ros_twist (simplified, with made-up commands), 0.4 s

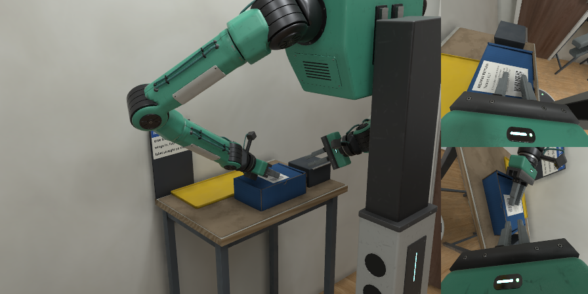R 239 -56 157, 82 32 -48, 51 0 86, 14. L 354 8 94, -1 -85 -52, -100 0 2, 28. Base. Camera -746 1044 699, 76 -57 -32, -61 -79 -4

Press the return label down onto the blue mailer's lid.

right_twist: {linear: {x: -0.001, y: 0.002, z: 0.001}, angular: {x: 0.00, y: 0.01, z: 0.00}}
right_gripper: {position: 0.014}
left_twist: {linear: {x: -0.001, y: -0.001, z: -0.011}, angular: {x: 0.01, y: -0.15, z: 0.01}}
left_gripper: {position: 0.028}
cmd_vel: {linear: {x: 0.000, y: 0.000}, angular: {z: 0.000}}
